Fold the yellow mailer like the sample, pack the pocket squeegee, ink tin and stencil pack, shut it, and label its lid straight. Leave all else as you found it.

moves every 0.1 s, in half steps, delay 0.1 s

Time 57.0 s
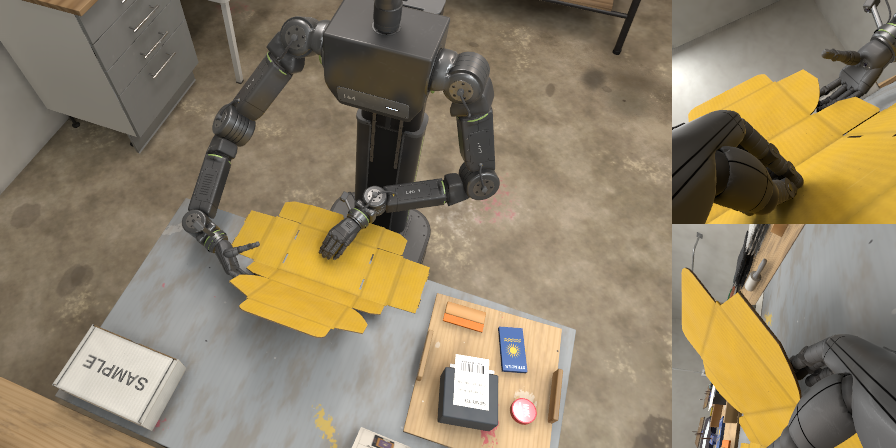C557 R448782403598486487494543410081t513489603i518583606m503590605r489590602l476588586e429757497 L490803421443570457537569562000t510461603i518459605m502456606r490457602l476460592e598777462

R515488526487474535500e473474506
R516488525487474535500e472474509
R517488527485474536500i499494501
R520492530481474534500i499495501
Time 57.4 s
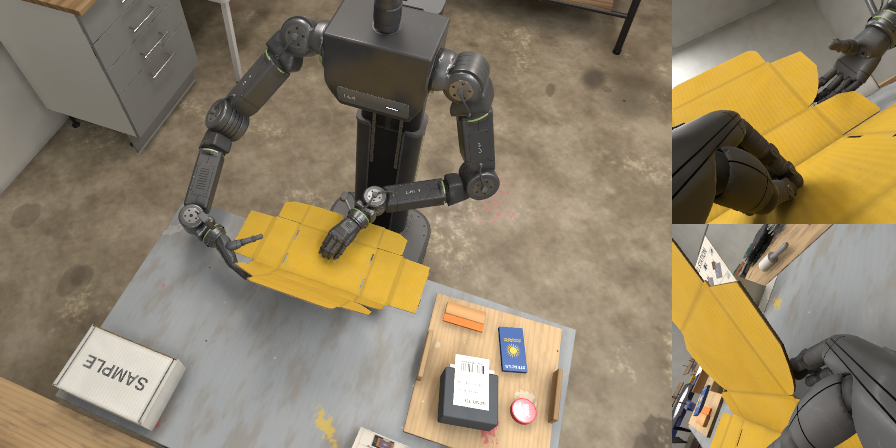C557 R450781408600506502500535406081t513489603i517582606m503590605r489590602l476588586e424753498 L490803421443570457537569562000t510461603i518459605m502456606r490457602l476460592e598777462

R520498535478476531500
R519504536474476529500
R519506533470480527500i500496500
R516508528467482526500
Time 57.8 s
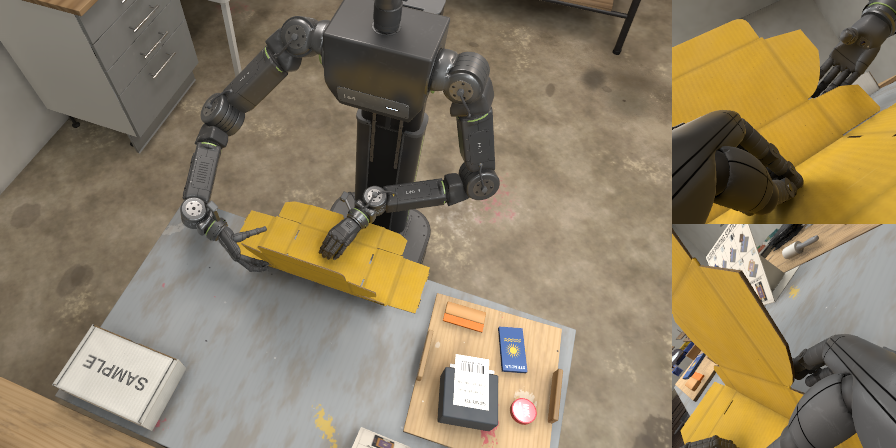C557 R453782414596525512507521402081t513489603i517582606m503590605r489590602l476588586e422752502 L490803421443570457537569562000t510461603i518459605m502456606r490457602l476460592e598777462

R514512525467484526500i500497500
R513512523468486528500
R513514520468486528500i500495501
R513514520468486528500
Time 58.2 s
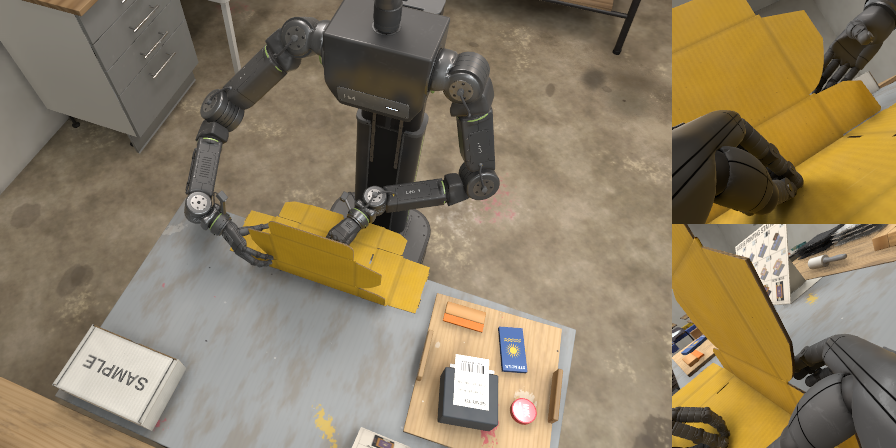C557 R454784418589543513513503401081t513489603i517583605m503590605r489590602l476588586e421753507 L490803421443570457537569562000t510461603i518459605m502456606r490457602l476460592e598777462

R513514523468486528500i500494502
R514514525468486528500i500493502e491496530
R513516527469484530500
R516516528472484530500
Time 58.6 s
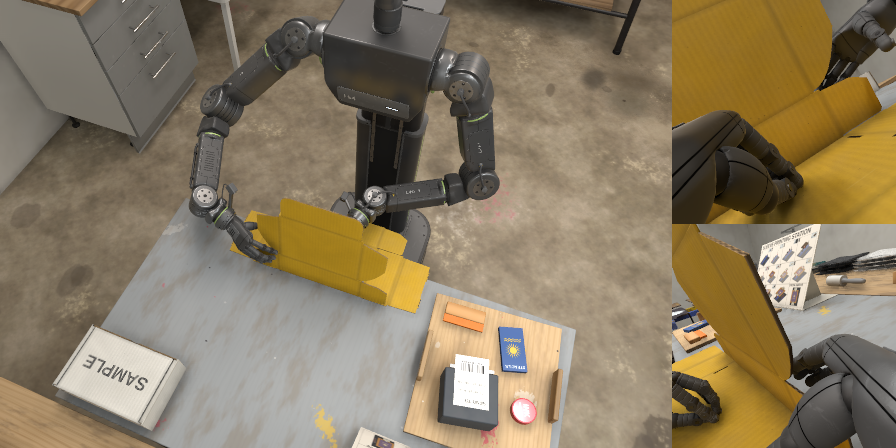C557 R456787422581558510521488403081t513489603i518581606m503590605r489590602l476588586e421753510 L490803421443570457537569562000t510461603i518459605m502456606r490457602l476460592e598777462

R516518528474484534500i500496500
R516518528477486534500i499497500
R515520526480488539500i499499500
R516522525484490541500
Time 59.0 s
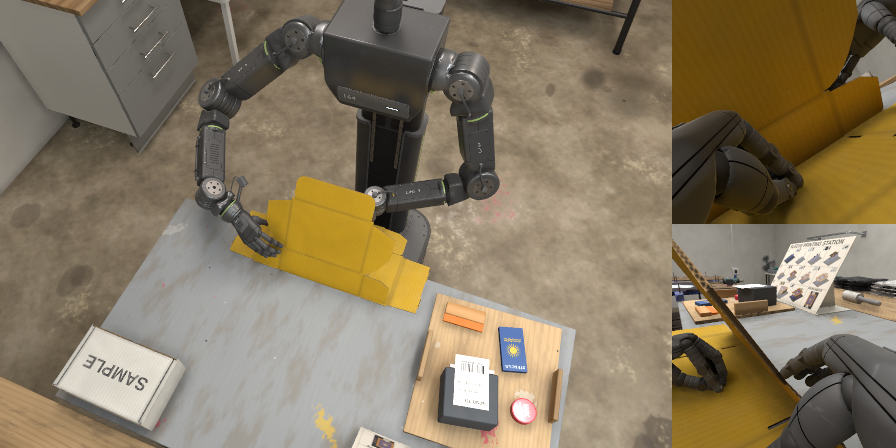C557 R458790427565576506534479408081t513489603i517580606m503590605r489590602l476588586e418751517 L490803421443570457537569562000t510461603i518459605m502456606r490457602l476460592e598777462

R516522525487492542500i500499500
R515518519491494534500
R509512511495496522500
R503504501501498502500
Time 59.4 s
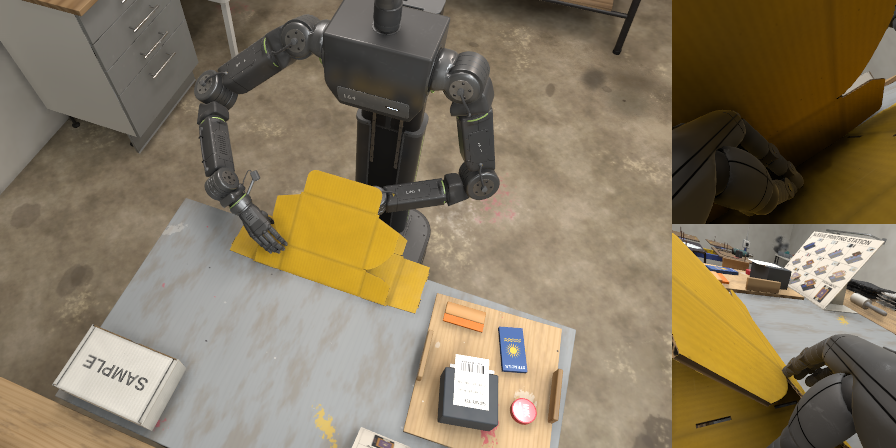C557 R459793430547588502541480411081t513489603i516583605m503590605r489590602l476588586e416748521 L490803421443570457537569562000t510461603i518459605m502456606r490457602l476460592e598777462

R497496488507502481500
R493488478513504468500i502495501
R490482473513506461500i502495501
R488480470514508460500i501496501
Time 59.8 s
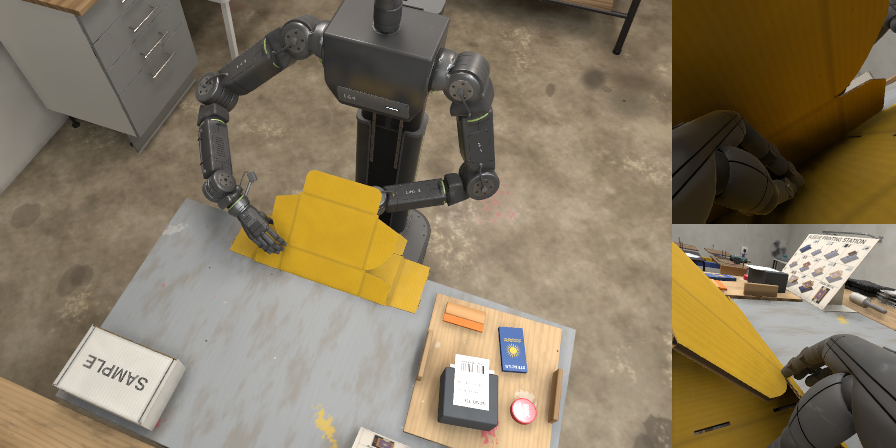C557 R458792428559580505536479409081t513489603i517581606m503590605r489590602l476588586e418750518 L490803421443570457537569562000t510461603i518459605m502456606r490457602l476460592e598777462

R488482470518510462500i501496501
R486484468522512464500
R488486470527514468500
R488486470530514469500
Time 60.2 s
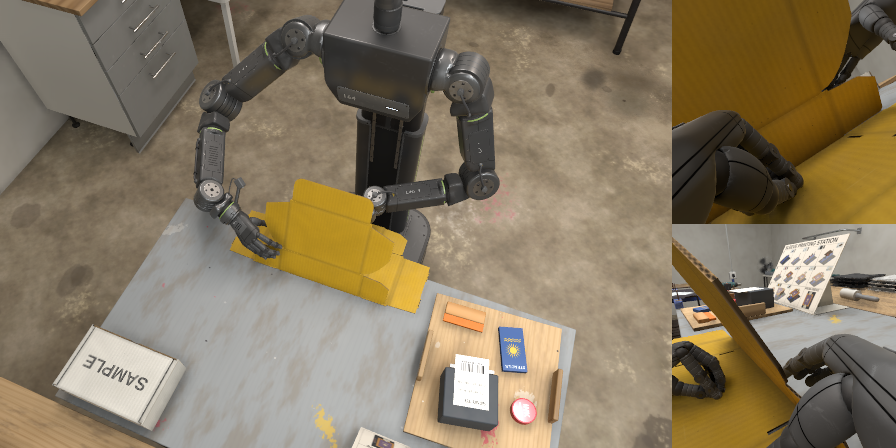C557 R457788424574567509527482406081t513489603i518579607m503590605r489590602l476588586e419753514 L490803421443570457537569562000t510461603i518459605m502456606r490457602l476460592e598777462

R490486471531514470500i499499500
R490488473532514472500
R491488475532514472500
R491488475533512474500e501492473
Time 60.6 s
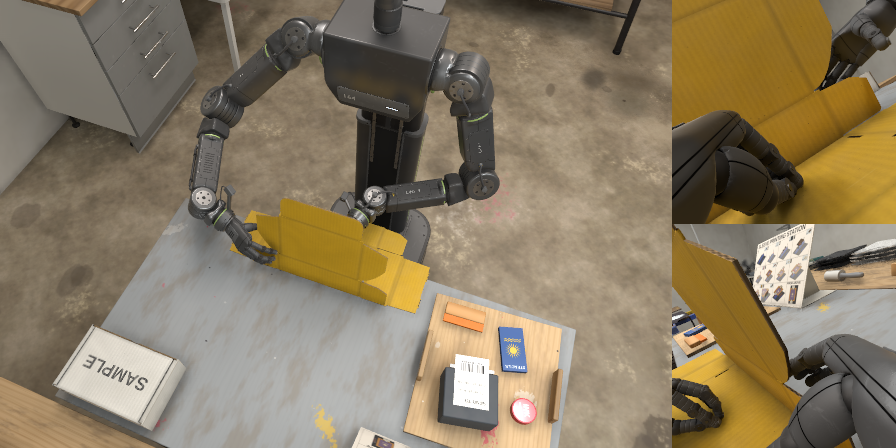C557 R455785419587548513516498401081t513489603i517579606m503590605r489590602l476588586e421753508 L490803421443570457537569562000t510461603i518459605m502456606r490457602l476460592e598777462

R490488478533512474500i500499500e500490474
R492488477533512474500i500500501
R491490475533514474500
R489490472531516475500i500501500
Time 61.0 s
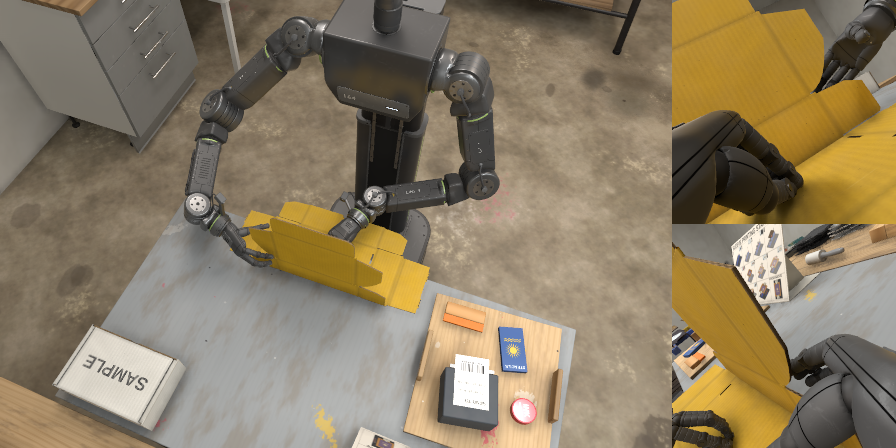C557 R454782416594531514510515402081t513489603i517580607m503590605r489590602l476588586e422752503 L490803421443570457537569562000t510461603i518459605m502456606r490457602l476460592e598777462

R485492467531518475500
R484496465527520473500i500505498
R483500463525522472500i501510497
R485504467521522470500i501511497
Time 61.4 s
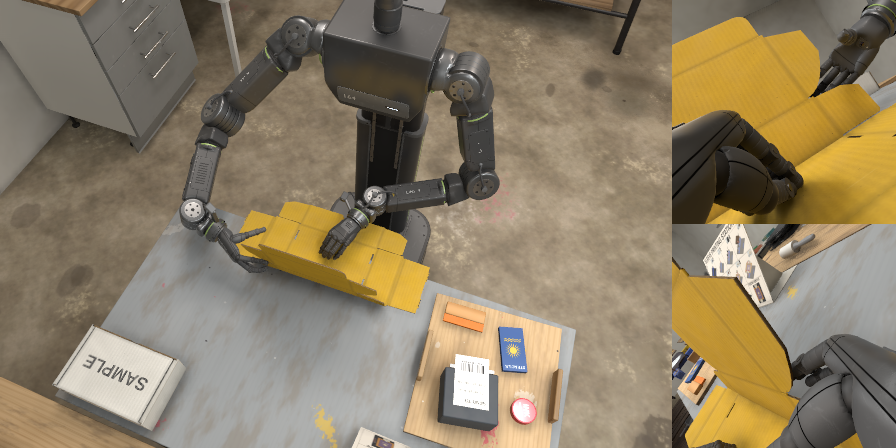C557 R451781410599513507503530405081t513489603i517580607m503590605r489590602l476588586e423752499 L490803421443570457537569562000t510461603i518459605m502456606r490457602l476460592e598777462

R486506468517524467500
R478508459514522470500
R461508444512518475500
R460506442508512483500
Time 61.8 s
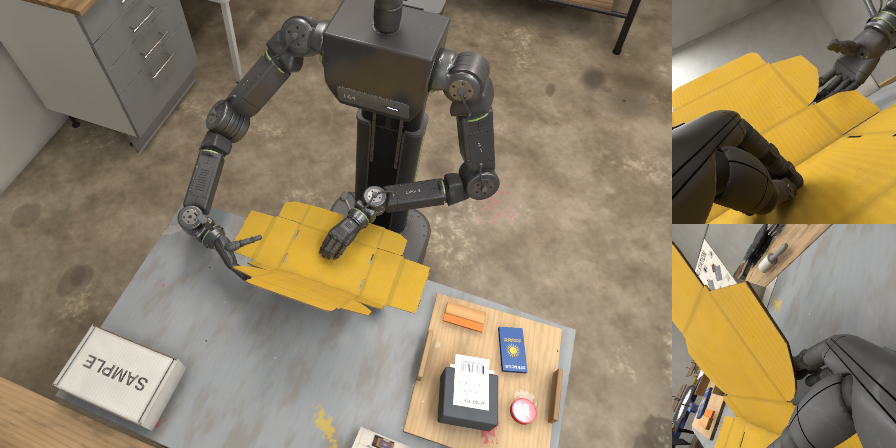C557 R448781404600497496498538408081t513489603i518587605m503590605r489590602l476588586e426754497 L490803421443570457537569562000t510461603i518459605m502456606r490457602l476460592e598777462

R474504460
hold
hold
hold
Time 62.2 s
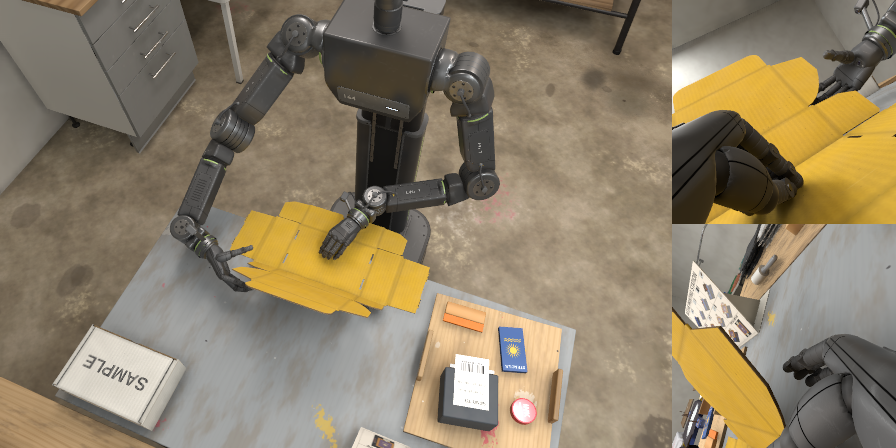C557 R443782398599491493497541409081t513489603i518587605m503590605r489590602l476588586e430752486 L490803421443570457537569562000t510461603i518459605m502456606r490457602l476460592e598777462

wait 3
R501502497
R499504496
hold
hold
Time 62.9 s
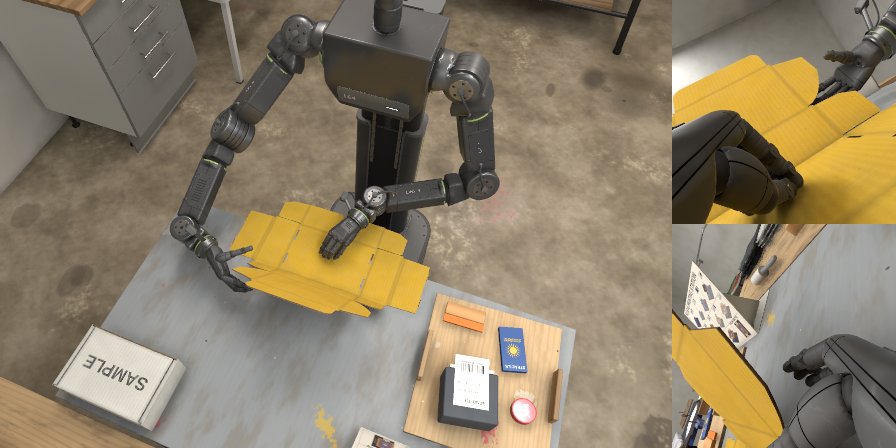C557 R443782398599492492496541409081t513489603i518587605m503590605r489590602l476588586e431752485 L490803421443570457537569562000t510461603i518459605m502456606r490457602l476460592e598777462

hold
R501500497
R501494497e497492502 L501512497e498496501
R501480497e497478502 L501498497e498480501
R499460498e496462505 L501476497e498464501
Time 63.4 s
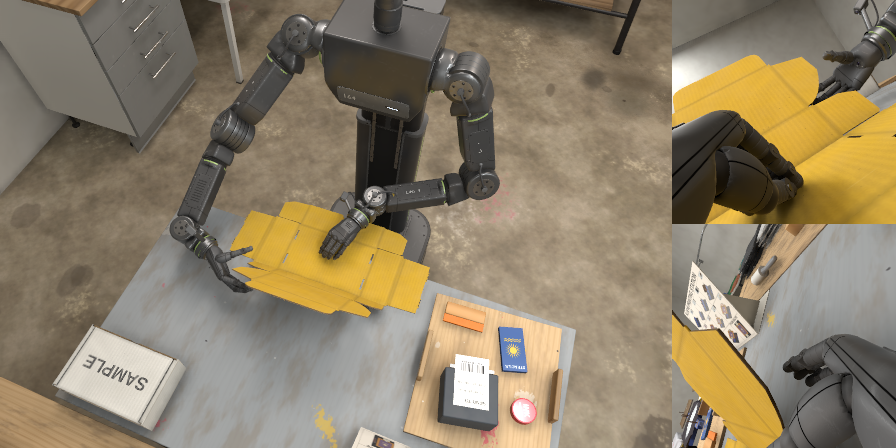C557 R443781397599492492496541409081t513489603i518587605m503590605r489590602l476588586e430751485 L490803421443570457538568562000t510461603i518459605m502456606r490457602l476460592e598777462

R502444499e495452508 L502456499e500452500
R504438502e494448509 L504440502t503498499i500502499m501502498r500499500l501497500e502448499
R504442507e498450504 L503442505l501496500e502448499
R503456505e506450494 L502456503t503494498i499504498m501503498e498450501
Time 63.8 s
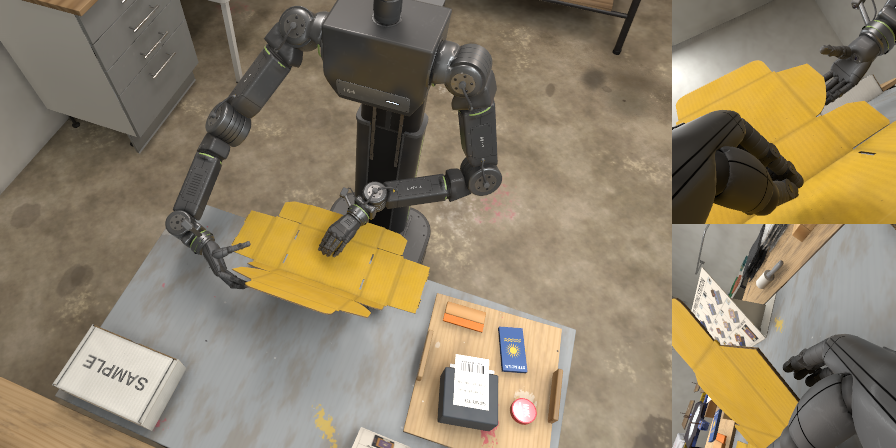C557 R443771397599492492496541409081t513489603i518587605m503590605r489590602l476588586e429743487 L490794420444571458538568563000t511462603i518458605m503458606r490457602l477458592e598768462

R502474503e510462489 L501476502t503492497i499507498e496462501
Lt503491497m501504498
Lt503490496i499508497m501505497
Lt502498500i499503499m500503499
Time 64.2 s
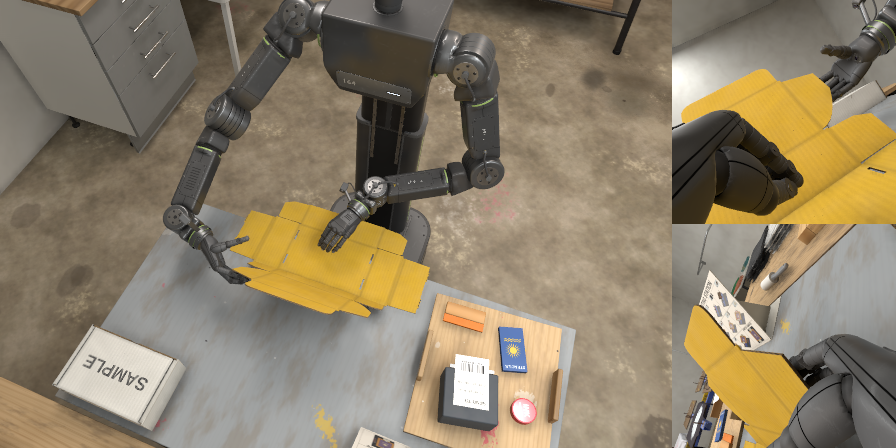C557 R443768397599492492496541409081t513489603i518587605m503590605r489590602l476588586e430738486 L490792420444571458538568563000t511461603i518458605m504457606r490456602l477456592e598764462

Lt502501500i500502499m500502499r500499500
Lt502501500
Li501502499
R497502507497502507500t500505501i500495500m500495500r500495500l500497502 L509494499501500494500t501502500i500499500m500499499r499498501l499498500
R486508519490502518500i500495500 L518486495504500481500t501512501i501489502m499489500r499490501l498491501
R476512530483504528500t500505501i500497500m500495500r500495500l500497502 L526478495508504468500t501524502i502479502m499483501r500483501l498482501
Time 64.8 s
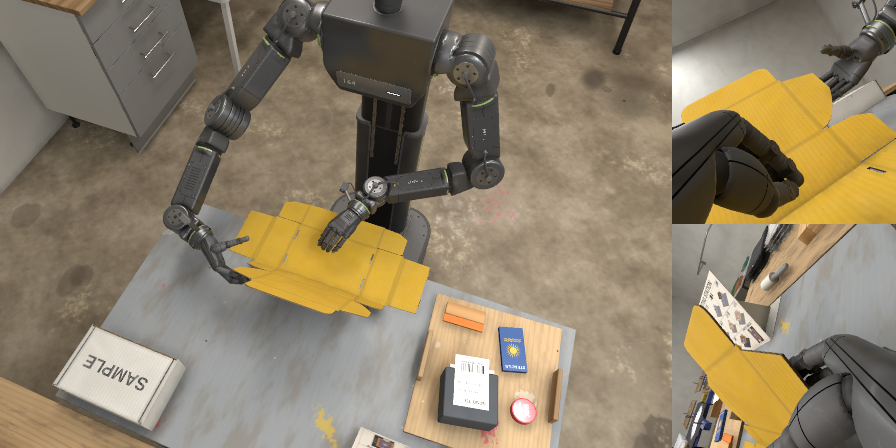C557 R443769398599494492495540408081t513492604i518583606m503587605r490587602l476586587e429738488 L491791420445572458539567564000t511463603i519457605m503456606r489454602l477455592e599763461

R472514535480504535500t500505500i500501499m500495500r500495500l500496502 L528474496510510460500t501525501i500480500m500481500r500481500l500480500
R471518533479504538500i500503498 L528476496510516460500i499483499m500485500
R473522527481504536500i500504498 L528478496508520461500m500490499r500492499l501491499
R475524516481504536500t500511501i500501499m500497500 L529478493506522462500l501495499
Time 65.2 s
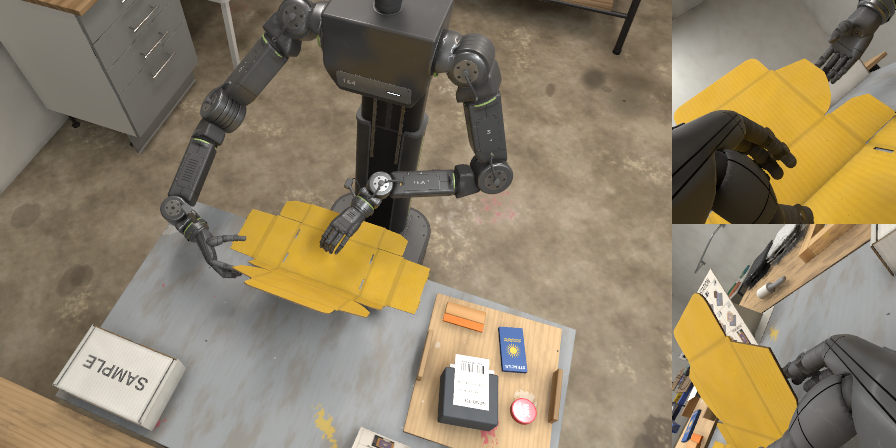C557 R438772403599512489486527405070t513498604i518579607m504582605r490581602l476582589e425739496 L496788419460585465556553564041t512488604i519434606m503435606r489435602l476434593e603758451

R479528504482506538500t500499500i500506498m500499500 L527480494508526464500t501500500i499499499m500498499
R480532491485506539500t500498500i500504498 L527480494506530465500r500499500
R482536483485508539500i500504498m500501500 L526480495505532468500
R485540474486508538500i500503498 L524482494505534471500
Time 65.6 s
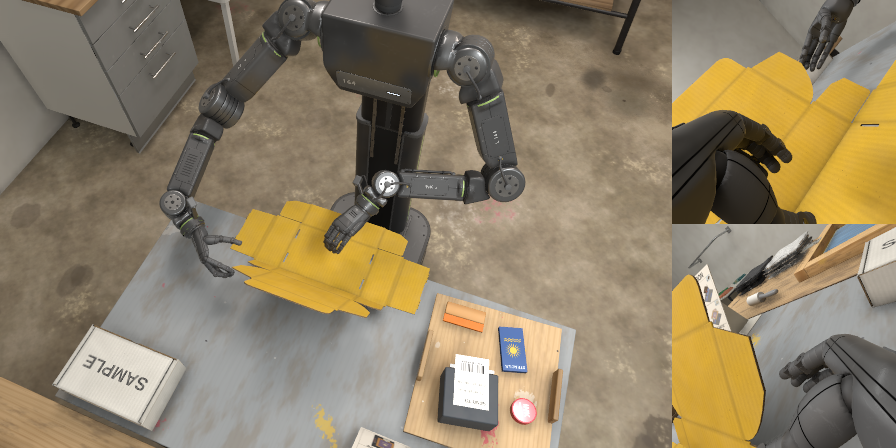C557 R433778403593533484479514403068t513499605i517580607m504580605r490581602l476582589e425740497 L500785418474593473575537555045t513489604i518432605m503432605r489432602l477431592e606750439

R490548463485508536500i500503498 L522486490504534473500
R507554452488506529500i500503498 L516494487504536476500
R528564444493504519500t500504501i500506499m500499500l500502499 L505502485504536476500
R551566454t500516501i501500500m500496500l500501499 L496508486505538478500e480448444
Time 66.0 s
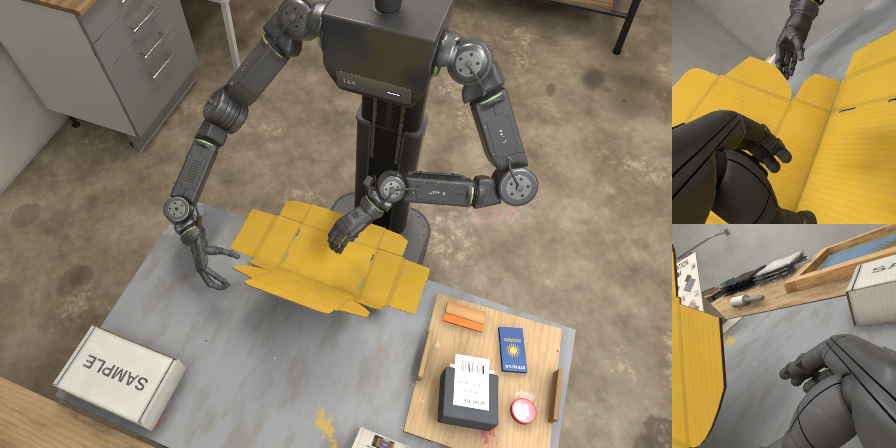C557 R432787396585548477473501404069t513498605i517579607m504581605r490581602l476582589e431741489 L504783416484596479589523539044t513489604i518432605m503432605r489432602l477431592e607740430

R568568480t501526499i500494501m500493500 L490512488505538478500
R562556500t501526498i500491501m500493500l500502499 L487512492506538480500
R539532508t500486499i500504498m500504500l501497502 L487510494507540481500
R519510507i500509497l501497502 L485510495508540483500
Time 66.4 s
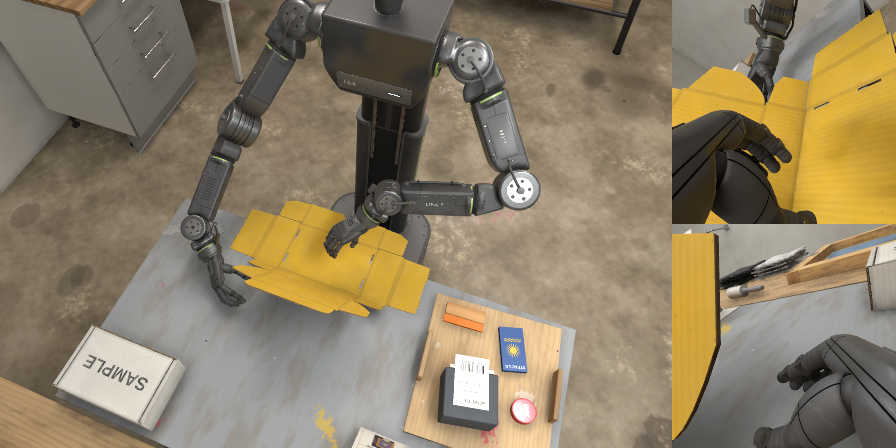C557 R441798391583550477473500404040t513521605i517572608m504575605r490581602l476583588e438744484 L503785414492598483597512521044t513489604i518432605m503432605r489432602l477431592e603734423

Ri500510497 L484510494510540486500
Ri500506498m500502500l498498501 L485512491511540488500
Ri501504498 L486512490512540490500
Ri501504498 L486512490513540491500
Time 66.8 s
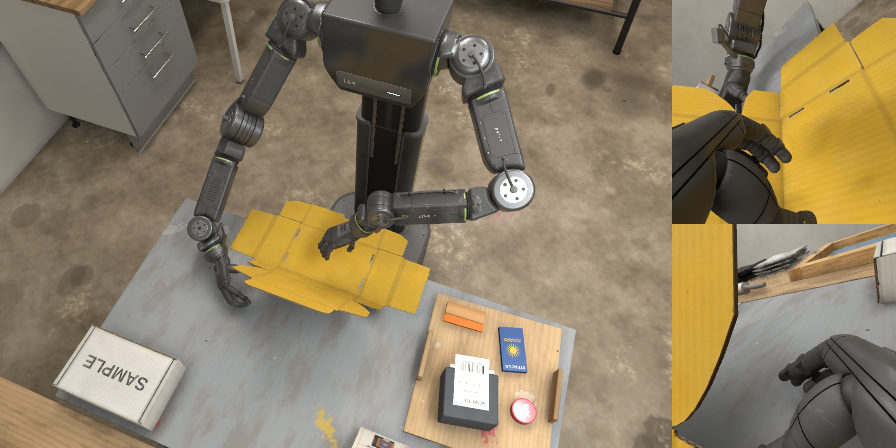C557 R443799392583550476473500404068t513499605i517577607m504581605r490581602l479582589e438745485 L500787413498599489600502497044t513489604i518432605m503432605r489432602l477431592e597727417

Ri500504498l496499501 L486512493516540495500
Ri500504498 L487530494515534497500e456496491
Ri500504498l495500500 L492560498e461518502
R502500503i500504498 L496574501
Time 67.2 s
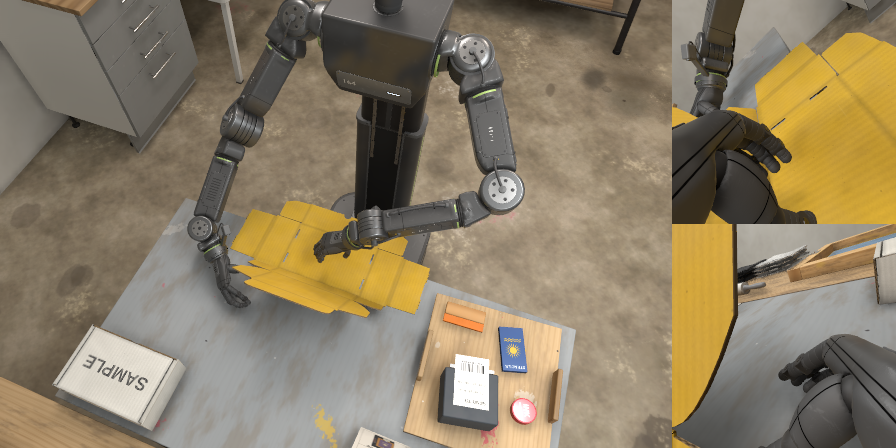C557 R443799392583551476472499404069t513498605i517578607m504581605r490581602l479582589e438745485 L497792412501600499596499472044t513489604i518432605m503432605r489432602l477431592e588725413

Ri500504498l495499500 L501564502
Ri500503498l494500500 L501546502
Ri500503498 L501534502
Ri500503498l493501500 L501524502
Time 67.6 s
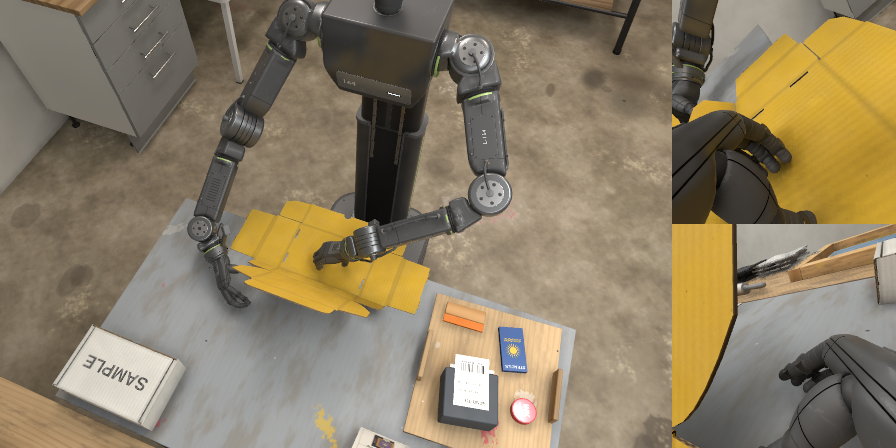C557 R443799392583551476473499404069t513498605i517578607m504581605r490581602l479581589e438745485 L497802412500600500596500471044t513489604i518432605m503432605r489432602l477431592e585729415

Ri501504498
Ri501504498 Lt500500501m501499501
Ri500504498 Li500499501
Ri500504498
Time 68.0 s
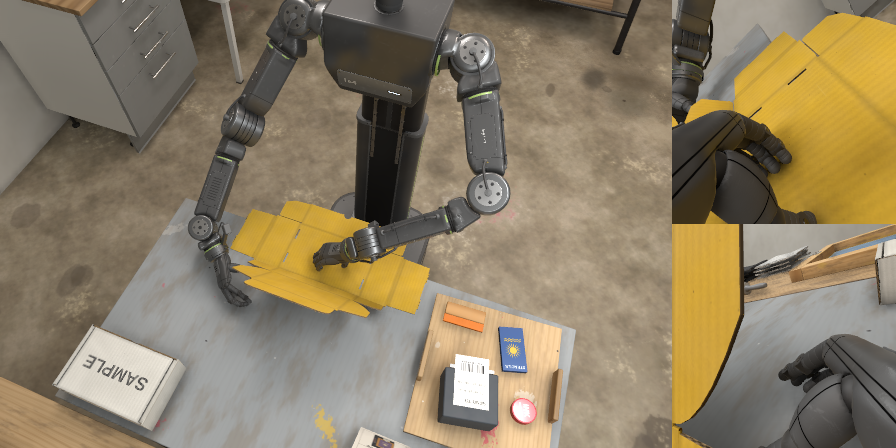C557 R443799392583550476473499404069t513498605i518578607m504581605r490581602l477583589e439745485 L497802412500600500596500471044t513489604i518433605m503433605r489432602l477431592e585729415

Ri500503498 L504520502t499500500
R499500503t500502500i500507498m500497500r500497500l497497501 Lm500498501
R498492518t500505500i500505498m500495500r500495500l499495502
R498482537m500495500r500495500l499496502e462508566
R510472556t500504500i500503498m500495500r500495500l500497501e449508593 Lt499499501i499497501
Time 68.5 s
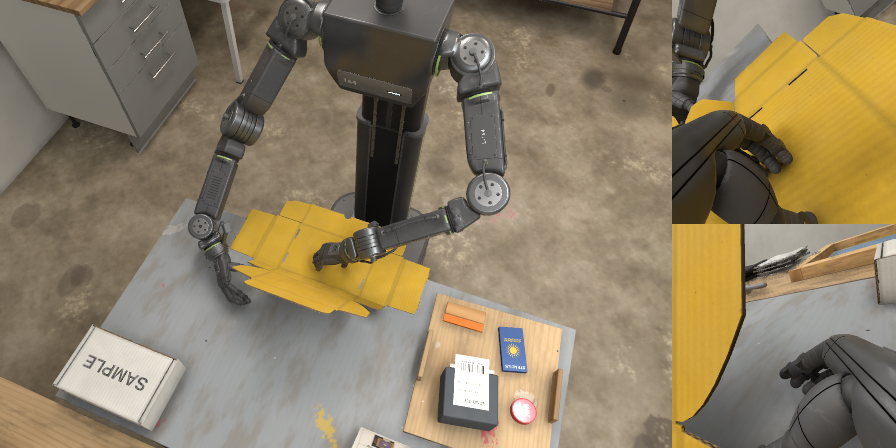C557 R443798394583551476472500404063t513502605i517579607m504577605r490577602l477579590e436746490 L497802412499600500596501471044t513490604i518434605m504434605r489432602l477431592e585730415

R524466566t500504500m500495500r500495500l500494502 Lm500497502
R540472569t500504500m500495500r500495500l500491501 Lt498498501
R550480565t500504500i501508498m500495500r500495500l500492501 L506520501i499496500m500496501
R554488550t500503500m500495500r500495500l500495500 Lt498498500i499495500
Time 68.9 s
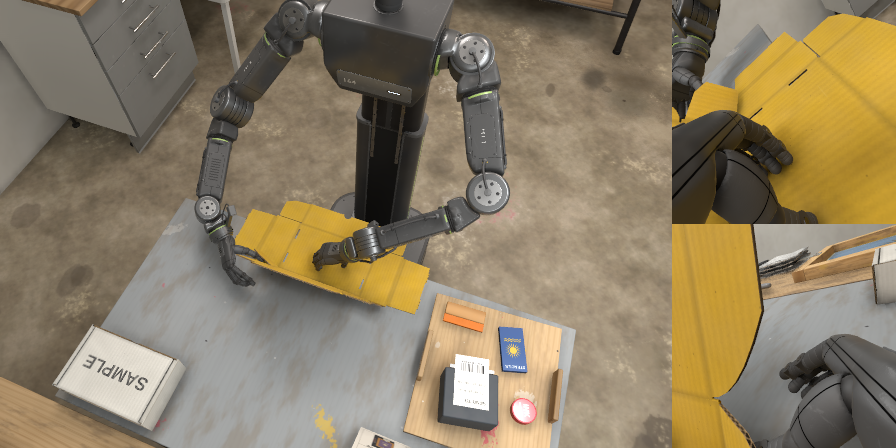C557 R448793406583551476472500404055t512508605i517580607m504571605r490571602l477570592e428747507 L496802412500600500596500471043t513490605i518434606m503434605r489432602l477431592e585729415

R553494534t501503500m500495500r500495500l500495500
R551496517t501503500m500495500r500495500l500495500 Lm500496501
R548498504t501503500m500495500r500495500l500495500 Li499495500m500496501
R544500495t501503500m500495500r500495500l500495500 Lt498499499
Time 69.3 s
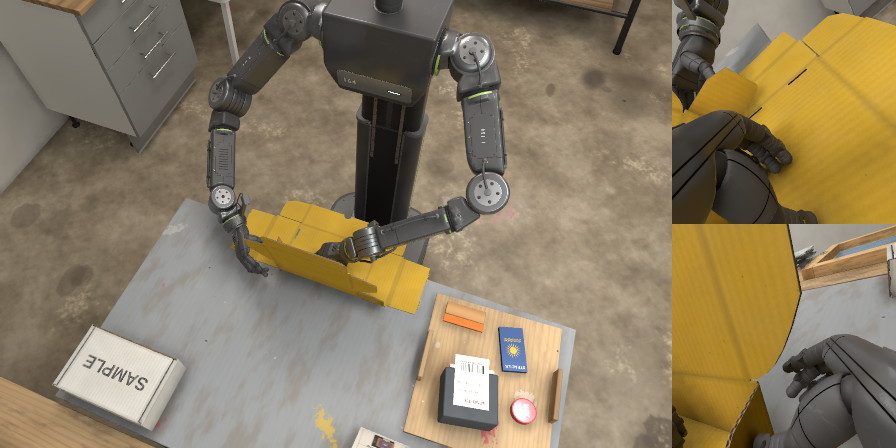C557 R455792410583550476472500404050t512513604i518587605m504566605r490566602l477565592e427747512 L497802412500600500596500471043t513489605i518433605m503433605r489432602l477431592e585729415

R538502489t501503500m500495500r500495500l500495500 Lm500496501
R527502494t501503500m500495500r500495500l500495500 Lm500496501
R516506502t501503500m500495500r500495500l500495500 Li500495501
R509508506t500503500m499500500r500495500l500495500 Lt498498500
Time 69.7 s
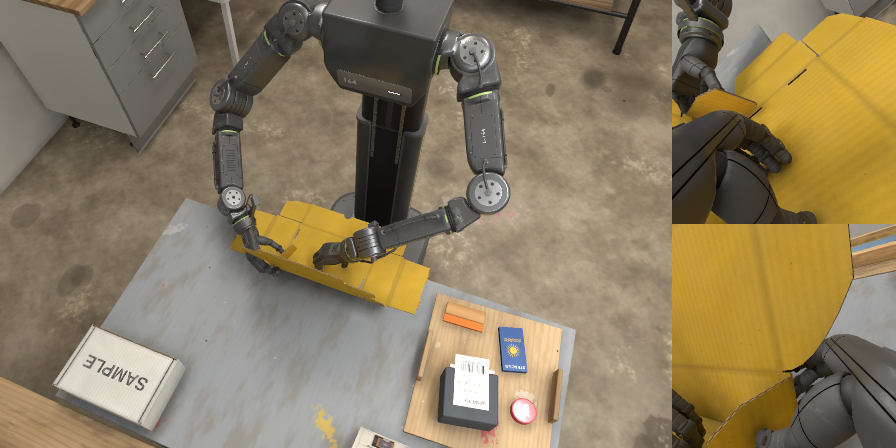C557 R461793409583550476473500404044t512517604i518587605m504560605r490559602l477559592e428748512 L497802412499600500596501471044t513489604i517433605m503433605r489432602l477431592e585730415

R506508506t500503500r500495500l500495500 Lm500495501
R506508501t500504499i500497501m500497499r500511500l500512500
R505508497t501511498i499493502m501493498 Lm500496501
R506506491t501516496i499489503m501492498 Li500495500
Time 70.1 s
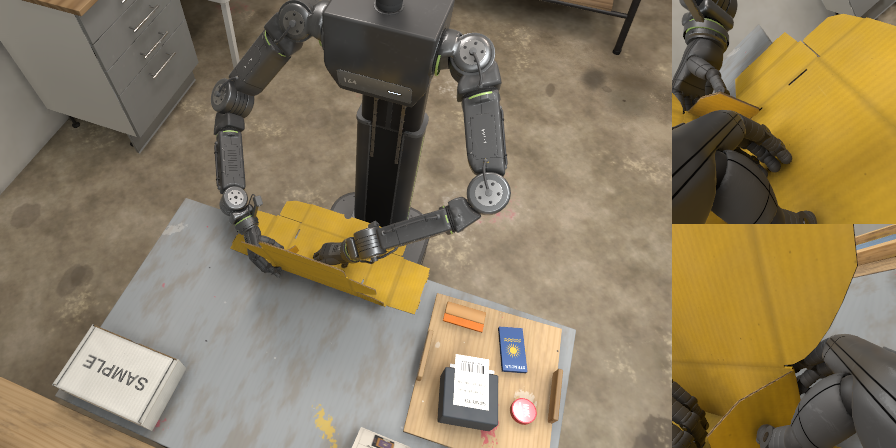C557 R462794410583550476473500404040t512520604i518586605m503560605r490561603l477562592e429748512 L497802412499600500596501471044t513489604i518433605m503431605r489432602l477431592e585730416

R507504488
R507500488i500493501m500491498r500497499l500499500 Lm500497502
R507500488i500496500m500491498r500497500l500498500 Lt497499501
R507500488i500497500
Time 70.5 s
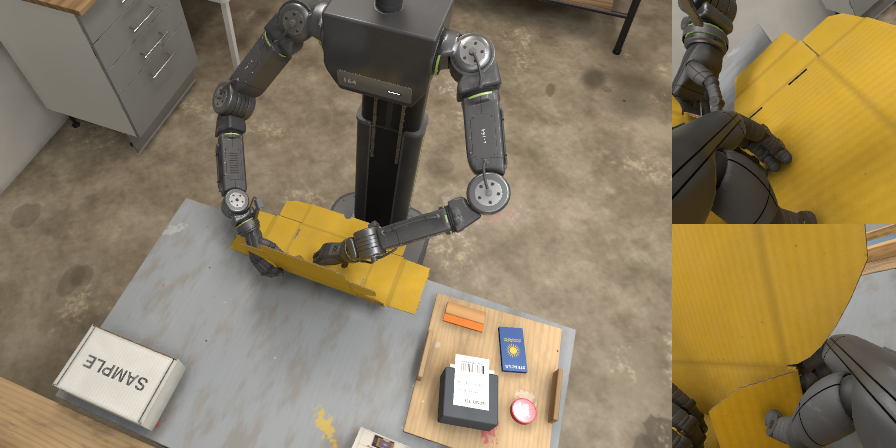C557 R463794408583550476473500404021t513531602i517574608m503555604r490566602l477568592e430749511 L497802412499600500596501471045t513489604i518433605m504432605r489432602l477431592e585730416

R508500490i500498499m500493498r500498500l500498500 Lm499497502
R506500491t501504499r500497500l500498500 Lt497498500
Rt501505499i500499499 Lt498497500i500498500m499498501
Ri500499500m501495499r500498500l500498500 Lt500491499i500504500m500501500
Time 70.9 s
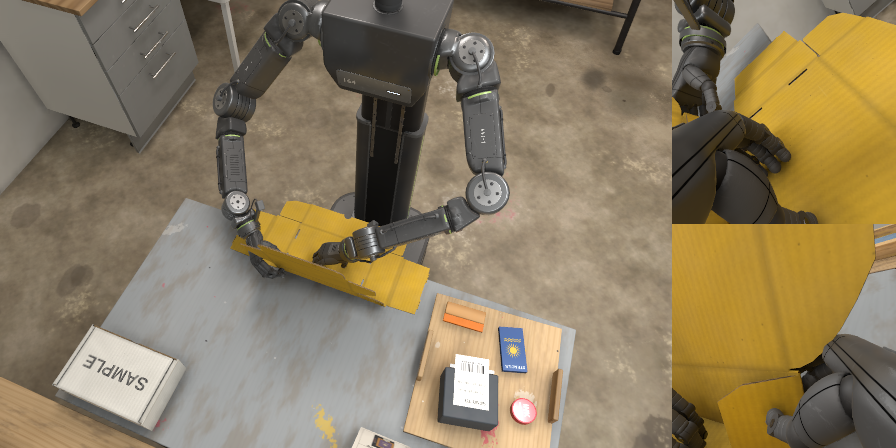C557 R464795407583550476472500404015t513533601i517571607m503550603r490563602l477565592e430749509 L496802412500600500596500471046t513490605i517430605m503433605r489432602l477431592e585729415

Rt500505499i500498500m501495499r500498500l500498500 Lt501484498i500508500m500504500
Rt500505499r500498500l500497500 Lt501481496i500510499m500505499
Ri500498499m500494498r500498500 Lt501482497
Rt501505498i500498499r500498500l500498500 Lt500492499i500508500m500501500
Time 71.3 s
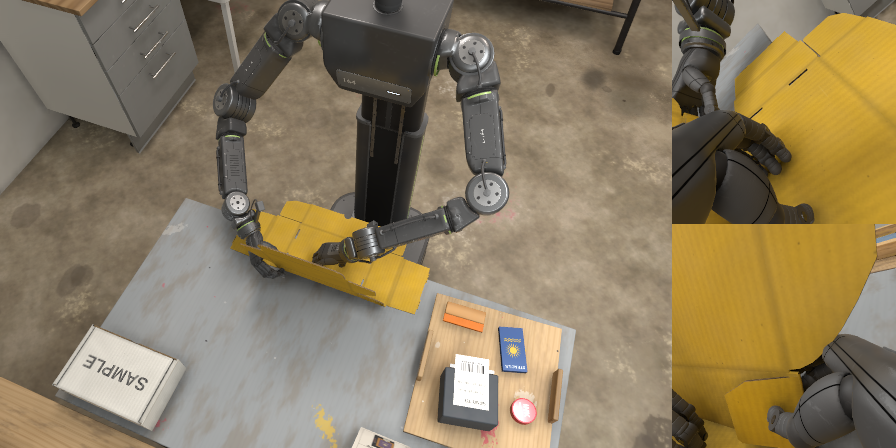C557 R464795406583550476472500404011t513535601i517569607m504549604r490560602l477562592e430749509 L496802412499600500596501471028t514475602i518432605m503437604r489432602l477431592e585730416

Ri500498499m500493498r500498500l500498500 Lt499513502i500502501m500497501r500501500l500501500
Rt500507498i500497499m500491498r500498500l500496500 Lt499516502i500500501m500494501r501500500l500499500
Ri500497500r500498500 Lt499515502m500494501r501500500l500499500
Rt500508498i500497500m501491497r500498500l500497500 Lt499515501m500494501r500499500
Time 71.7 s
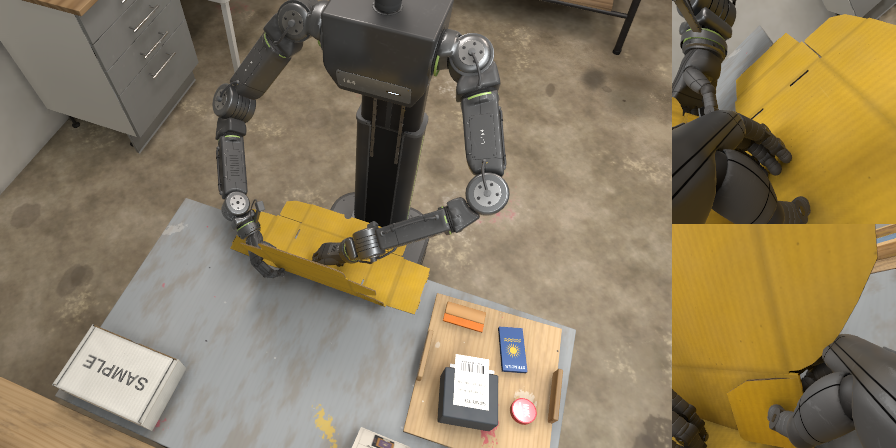C557 R464795406583550476473500404009t512536601i517566605m503548604r490558602l477560592e430749509 L496802412499600500596502471034t513480603i518432605m504435605r490432602l477430592e585730416

Rt501509497i500497499m501489496r500498500l500497500 Lt499515501
Rt501510497i500497499r500498500l500497500e507506500 Lt499515501m500496501r499500500
R504498499m500488496r500498500l500497500e525522505 Lt499514501
Ri500499500m501488495e543536510 Lt499513501i499501501
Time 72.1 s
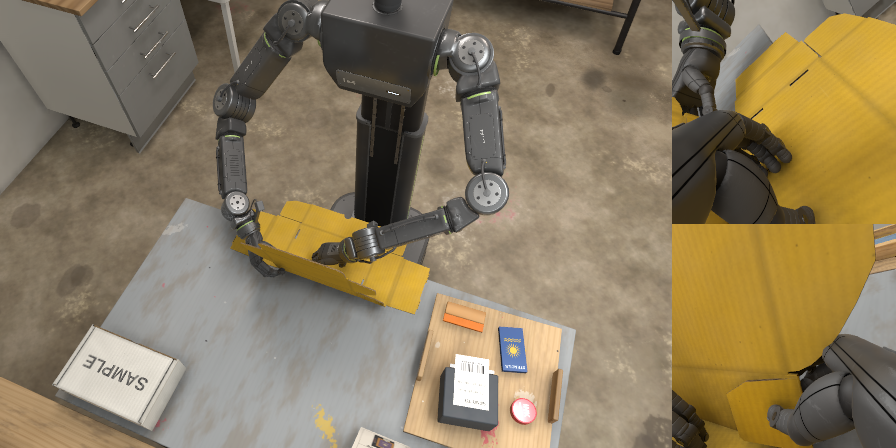C557 R463794406583550476473500404006t512536603i517562605m503548606r490555602l477556592e431750509 L496802412499600500596501471042t513487604i518432605m504433605r489432602l477430592e585730416

R506500498t501511496i500498500m501487495r500498499l500498500e557544511 Lt499512500m499496501
Rt501512496m502486494l499498500e565546508
Re572546503
Re568540498 Lt500498500
